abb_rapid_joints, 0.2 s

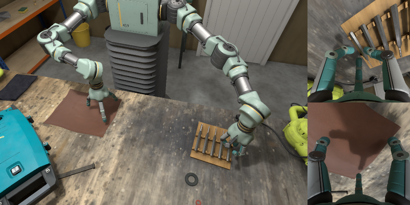R joints 79 18 -92 93 -133 103 132, 493 -37 39, 0 0 -100, -3 100 0, 142, tips 0 -82 147, 71 41 147, -71 41 147. L joints 77 50 -77 32 -129 102 -144, 549 598 55, 0 0 -100, -6 -100 0, 27, tips 0 22 147, 19 -11 146, -19 -11 146. Torso joints 310. Base. Camera 1035 388 787, -64 -18 -74, -28 96 1
T_ROB_R: MoveAbsJ [79.2,17.7,-92.2,92.7,-132.9,102.6,132.1], vmax, fine, tool0;
T_ROB_R: g_MoveTo 142.1;
T_ROB_R: Set_thumb [0.0,-81.8,146.7];
T_ROB_R: Set_index [70.7,40.8,146.7];
T_ROB_R: Set_middle [-70.7,40.8,146.7];
T_ROB_L: MoveAbsJ [77.3,50.0,-77.1,31.7,-128.7,101.8,-144.0], vmax, fine, tool0;
T_ROB_L: g_MoveTo 27.2;
T_ROB_L: Set_thumb [0.0,21.6,146.8];
T_ROB_L: Set_index [18.6,-10.6,146.2];
T_ROB_L: Set_middle [-19.0,-10.6,146.2];
Set_torso [310.4];
Set_base [0.0,0.0,0.0];

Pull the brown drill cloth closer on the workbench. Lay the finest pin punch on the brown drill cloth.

T_ROB_R: MoveAbsJ [78.3,17.4,-92.5,92.1,-133.4,101.9,132.2], vmax, fine, tool0;
T_ROB_L: MoveAbsJ [76.6,50.2,-76.8,32.4,-128.4,101.2,-143.3], vmax, fine, tool0;
T_ROB_L: Set_thumb [0.0,21.5,146.8];
T_ROB_L: Set_index [19.0,-10.7,146.4];
T_ROB_L: Set_middle [-19.4,-10.7,146.3];
